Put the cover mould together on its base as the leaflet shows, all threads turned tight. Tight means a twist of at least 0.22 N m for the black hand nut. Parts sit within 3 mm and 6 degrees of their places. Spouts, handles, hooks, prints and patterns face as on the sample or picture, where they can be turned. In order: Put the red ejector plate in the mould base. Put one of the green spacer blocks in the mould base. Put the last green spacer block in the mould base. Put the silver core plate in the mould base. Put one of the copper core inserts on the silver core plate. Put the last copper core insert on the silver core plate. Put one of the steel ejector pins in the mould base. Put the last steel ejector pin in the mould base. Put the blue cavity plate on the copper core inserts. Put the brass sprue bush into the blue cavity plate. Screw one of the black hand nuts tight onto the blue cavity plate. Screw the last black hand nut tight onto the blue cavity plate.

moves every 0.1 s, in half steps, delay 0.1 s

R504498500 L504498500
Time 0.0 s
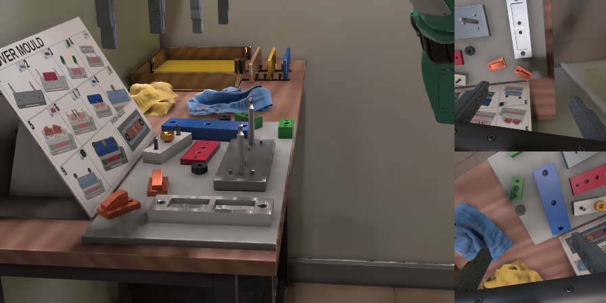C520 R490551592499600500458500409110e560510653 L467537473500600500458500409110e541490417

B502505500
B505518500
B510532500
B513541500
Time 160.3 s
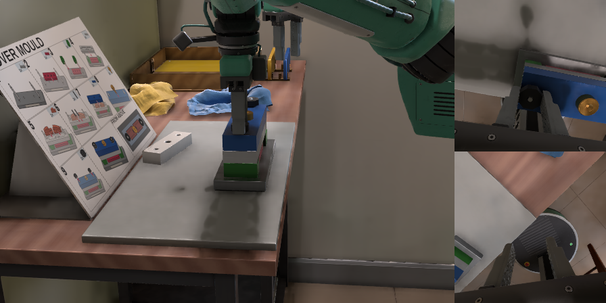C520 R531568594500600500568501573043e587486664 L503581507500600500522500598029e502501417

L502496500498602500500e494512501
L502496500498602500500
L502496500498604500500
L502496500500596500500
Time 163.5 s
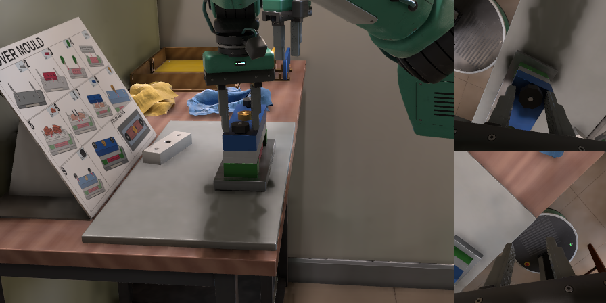C520 R531568594500600500568501573043e587486664 L503581507501600501403501477040e505493420

L502500498498396502500
L502498500500396500500
L502498500500396500500e505480511
L502498500500398500500
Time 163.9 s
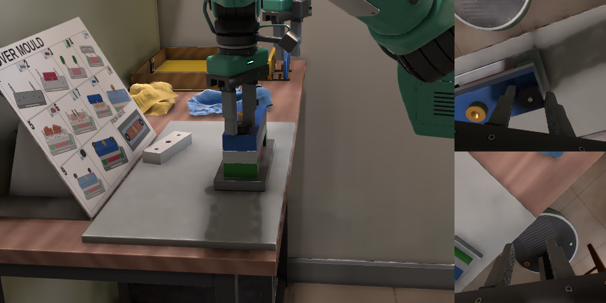C520 R531568594500600500568500573043e587486664 L503581507500600500447500415040e506488422

L502498500500406500500
L502498500500440500500
hold
hold
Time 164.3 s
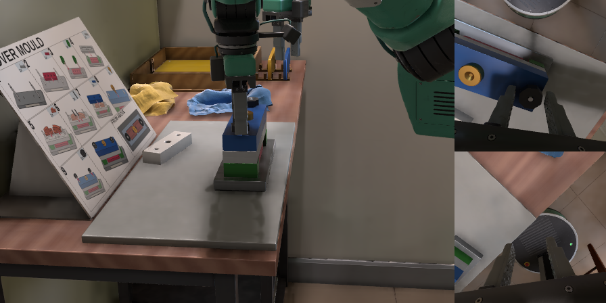C520 R531568594500600500568500573043e587486664 L503581507500600501509501400040e508484424

L502498498500500502460
hold
hold
hold
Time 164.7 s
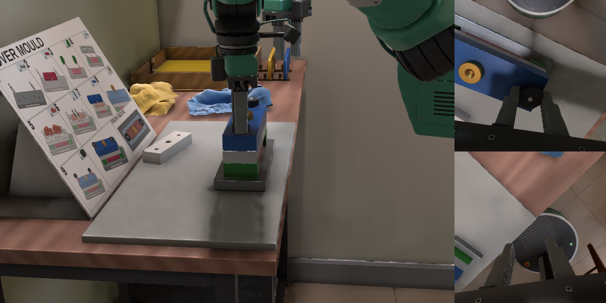C520 R531568594500600500568500573043e587486664 L503581507499600501511501401029e508483424

L504498500500508500500
L504498500500544500500e491518495
L504498500500582500500
L504498500500600498500
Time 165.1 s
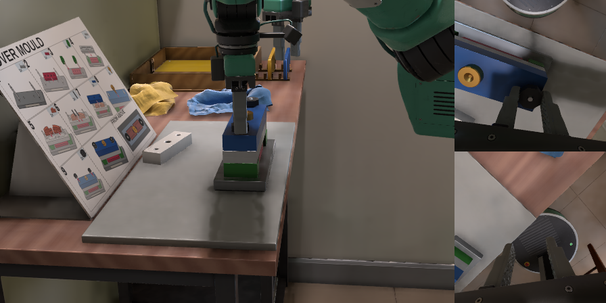C520 R531568594500600500568500573043e587486664 L503581507499600501496501400029e507485423

L504498500500602498500
L504498500500602498500e489526493
L504498500500600498500
L504498500500602498500
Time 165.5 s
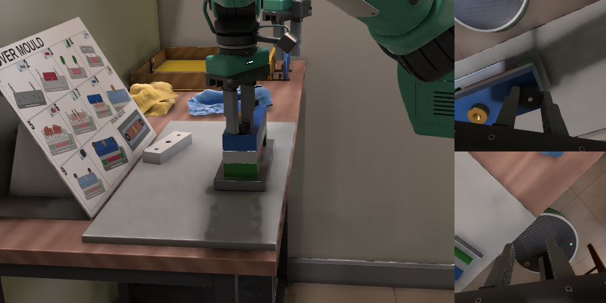C520 R531568594500600500568500573043e587486664 L503581507500600501428500431029e505490421

L504498500500602498500e490520497
L504498500500602498500
L504498500500600498500
L502496500500602498500e492518497
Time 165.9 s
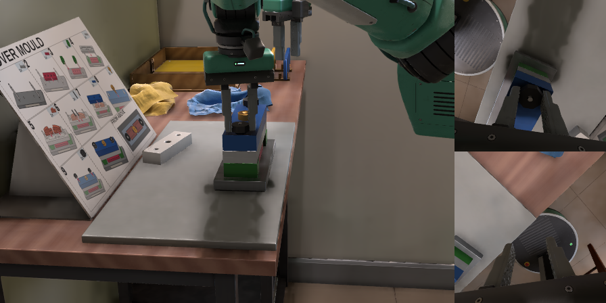C520 R531568594500600500568500573043e587486664 L503581507500600501400500501029e504494420

L502496500500602498500
L502496500500602498500e492516499
L502496500498602500500
L502496500498602500500e490518499
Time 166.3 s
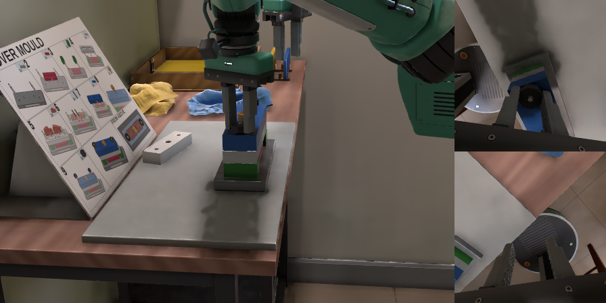C520 R531568594500600500568501573043e587486664 L503581507500600500429500571029e503498419

L502496500498602498500
L502496500498602498500
L502496500500594500500
L502496500500560500500
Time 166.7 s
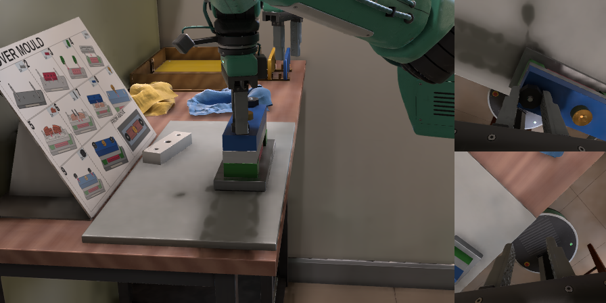C520 R531568594500600500568500573043e587486664 L503581507500600500498500600029e502501418

hold
L502496500500506500500
hold
hold
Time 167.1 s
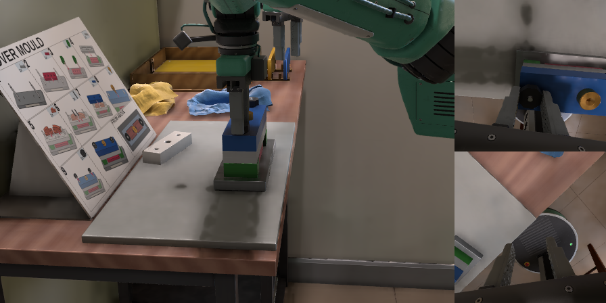C520 R531568594500600500568500573043e587486664 L503581507500600500523500597029e502501418

L502496500500538500500
L502496500500566500500e496508502
L502496500500550500500
hold
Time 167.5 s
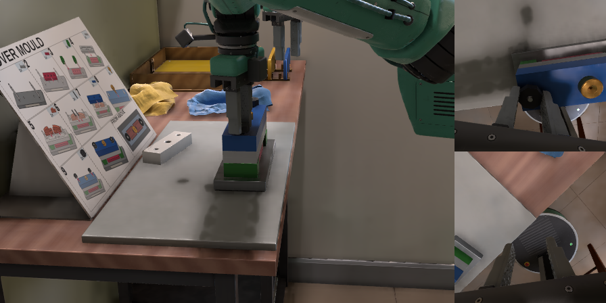C520 R531568594500600500568500573043e587486664 L503581507500600500549500587029e501502417

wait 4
L504494500
hold
hold
L504494500500504500514
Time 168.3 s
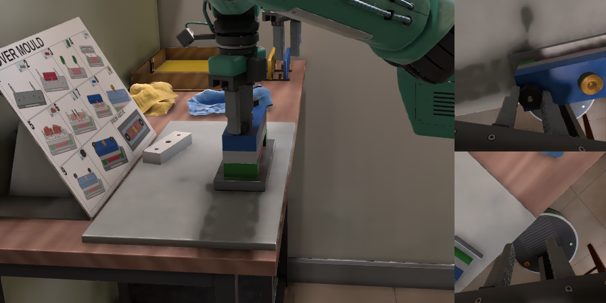C520 R531568594500600500568500573043e587486664 L503581507500600500551500586029e501502417

hold
hold
hold
L502494500
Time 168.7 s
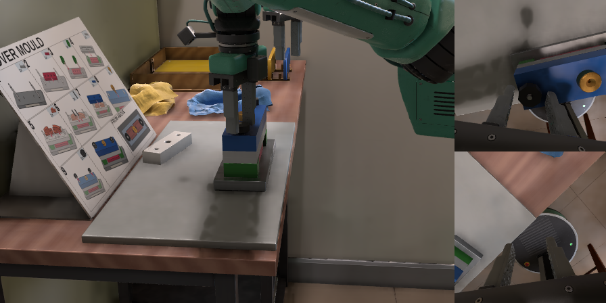C520 R531568594500600500568501573043e587486664 L503581507500600500553500585043e501502417

L502486500
L504470496
L505452489
L505440470
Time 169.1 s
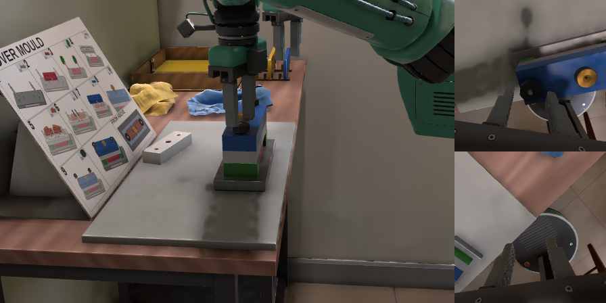C520 R531568594500600500568500573043e587486664 L503576506500600500553500585043e503501416

L508438447e543524441
L510440431e550544429
L509444423e554554430
L510458433e545552445
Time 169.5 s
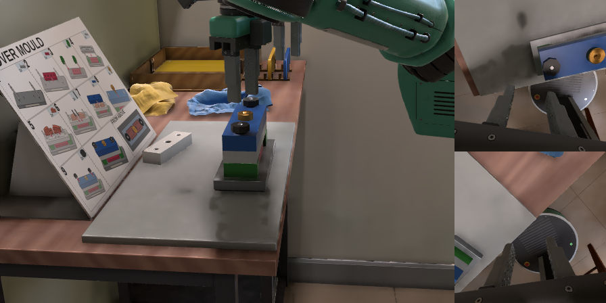C520 R531568594500600500568501573043e587486664 L505563494500600500553500585043e512506404

L507476455e528538467
L505490476
hold
hold
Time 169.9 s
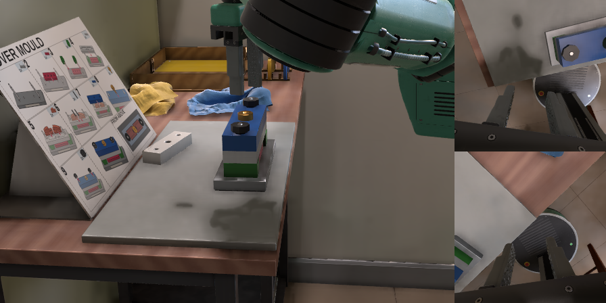C520 R531568594500600500568500573043e587486664 L506559485500600500553499585043e520515395

hold
hold
hold
hold
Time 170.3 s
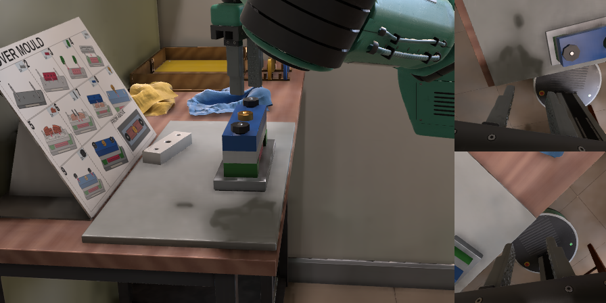C520 R531568594500600500568500573043e587486664 L506559485500600500553500585043e520515395

hold
hold
hold
hold
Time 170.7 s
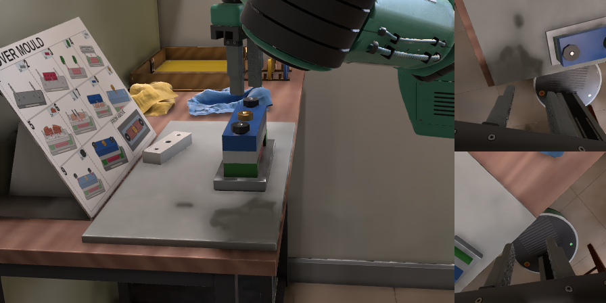C520 R531568594500600500568500573043e587486664 L506559485500600500553500585043e520515395

done
